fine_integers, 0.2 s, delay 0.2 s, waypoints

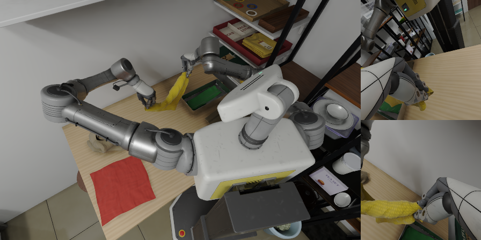R 579 83 403, -3 6 -100, 89 46 0, 0, tips 17 42 135, 25 54 136, 6 52 136, -11 51 131. L 486 305 291, 0 0 -100, 50 86 0, 0, tips 17 -40 136, 25 -53 135, 6 -53 136, -12 -51 132. Base. Camera -163 246 1087, 55 -10 -83, -16 -99 2
57947,8313,40299,-16045,-26368,-504,0,1703,4202,13527,2538,5414,13573,571,5216,13555,-1120,5135,13142,48567,30508,29091,-8173,-30291,21,0,1663,-3973,13554,2527,-5264,13519,607,-5261,13593,-1151,-5114,13165,0,0,0

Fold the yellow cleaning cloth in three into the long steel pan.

58230,8424,41759,-16522,-26626,-31,0,1888,6157,12822,2233,4302,13159,581,4702,13297,-1121,5130,13143,48560,30473,28266,-7519,-30498,-75,89,1859,-5596,13056,2276,-4416,13243,581,-4872,13414,-1152,-5109,13166,47,-5,-1
